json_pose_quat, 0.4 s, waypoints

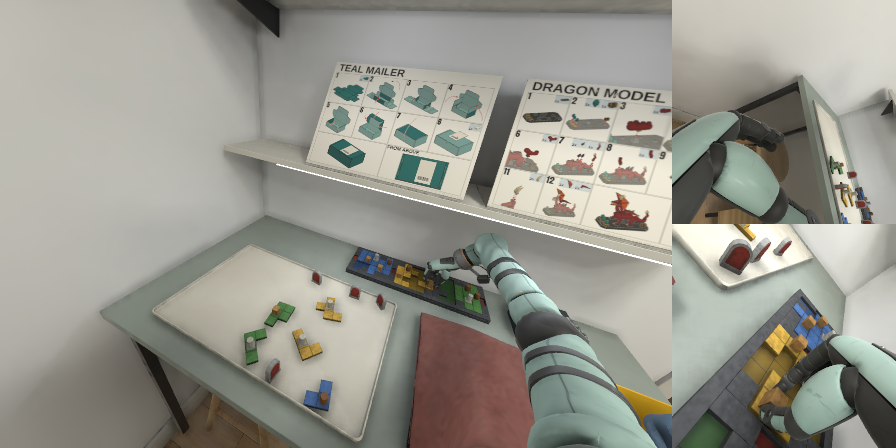R 461 -656 37, 4 0 -100, 81 58 3, 5, tips 13 27 104, 13 51 105, 5 38 53. L 164 295 115, 35 -92 15, -85 -24 47, 81, tips 13 10 103, 18 -89 104, 3 -90 105. Base. Head -33 18. Camera 194 -52 525, 71 -51 -49, -52 -84 12
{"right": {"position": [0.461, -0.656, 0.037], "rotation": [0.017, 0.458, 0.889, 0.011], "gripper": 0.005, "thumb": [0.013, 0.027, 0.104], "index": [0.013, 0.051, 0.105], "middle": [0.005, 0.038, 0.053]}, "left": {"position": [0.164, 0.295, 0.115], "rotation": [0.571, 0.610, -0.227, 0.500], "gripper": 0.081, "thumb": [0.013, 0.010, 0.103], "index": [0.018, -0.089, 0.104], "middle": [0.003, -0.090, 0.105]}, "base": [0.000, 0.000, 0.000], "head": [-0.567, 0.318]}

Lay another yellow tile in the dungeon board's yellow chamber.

{"right": {"position": [0.460, -0.656, 0.034], "gripper": 0.009, "thumb": [0.013, 0.024, 0.104], "index": [0.013, 0.054, 0.105], "middle": [0.005, 0.037, 0.053]}, "left": {"position": [0.164, 0.294, 0.115], "rotation": [0.572, 0.609, -0.227, 0.500]}, "base": [-0.001, -0.001, 0.000]}
